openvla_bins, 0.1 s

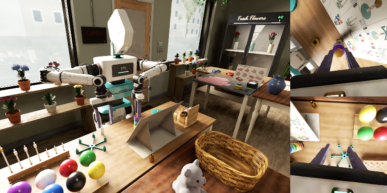R -235 162 933, 6 96 27, -81 20 -55, 68. L -53 123 1148, -3 92 38, 33 37 -87, 44. Base. Camera 733, 3 -92 -38

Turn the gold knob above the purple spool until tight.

128 128 128 128 128 128 135 128 128 128 128 118 124 46 128 128 128
